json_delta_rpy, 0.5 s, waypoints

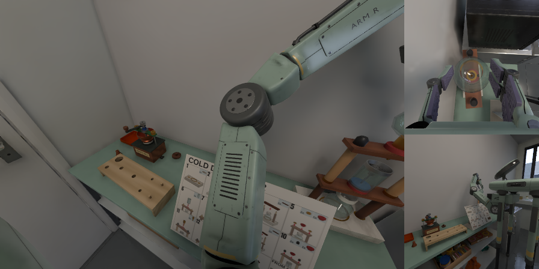R 695 -292 1254, 3 -59 -81, -100 -5 0, 66. Base. Camera 235 39 1347, 73 36 -58, 44 -90 0

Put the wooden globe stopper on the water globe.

{"arm": {"position": {"x": -2.3, "y": 21.6, "z": 9.3}, "rotation": {"roll": 0.2, "pitch": 0.3, "yaw": 0.1}}, "base": {"forward": 0.0, "left": -0.3, "turn_left": 0.0}}
